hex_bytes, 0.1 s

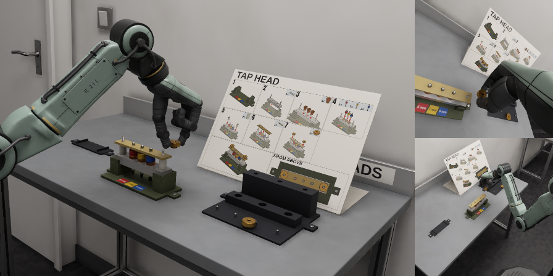R -57 314 1002, 0 100 0, 80 0 60, 10, tips 19 37 148, 21 77 150, 8 54 76, -14 51 68. Camera 453, 2 29 96, 100 -6 0

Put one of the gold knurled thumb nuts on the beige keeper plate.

85B7EA7F480980274DFFF800800800800800800800800800800800800
